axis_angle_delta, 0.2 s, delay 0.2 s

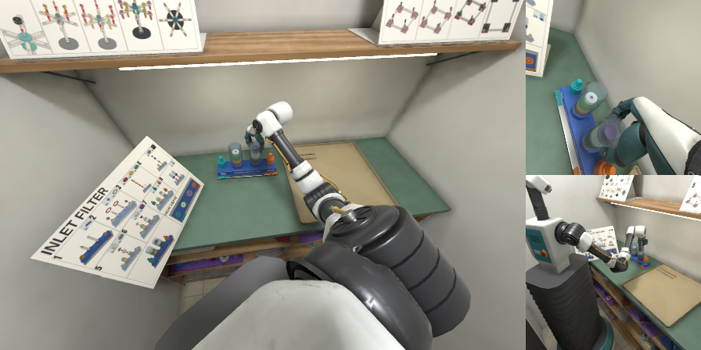R 535 -389 152, 0 0 -100, 99 10 0, 51, tips 15 14 125, 24 80 126, 6 80 125, -10 40 61, -21 40 55. Base. Head -38 50. Camera 58 -53 669, 49 -39 -77, -62 -79 1

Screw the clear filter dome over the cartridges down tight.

position: 0.1 0.1 0.0; rotation: 0.00 0.00 -1.00 53.3; gripper: 3.6; thumb: 0.1 1.3 -0.1; index: -0.1 -0.8 -0.1; middle: 0.0 -0.8 -0.1; ring: 0.0 0.1 -0.4; little: 0.0 0.1 -0.3
base: 0.0 0.0 0.0
